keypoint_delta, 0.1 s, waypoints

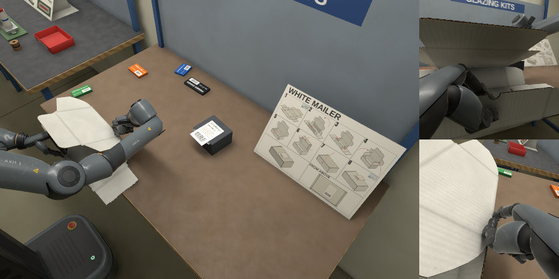R -349 883 716, -26 93 -26, -52 9 85, 0, tips 36 77 94, 30 110 120, 6 41 64, -13 38 60. L -576 908 671, 70 65 -29, -64 41 -64, 0, tips 18 -35 123, 24 -49 124, 6 -49 123, -13 -52 118. Base. Camera 1811, 0 78 63, 100 0 0

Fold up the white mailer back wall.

R489500495503500498501500498t499500500i500499500m500500500r500500500 L513495511494501494494503494t504466483i497528483m500500500r500500500 B500500500
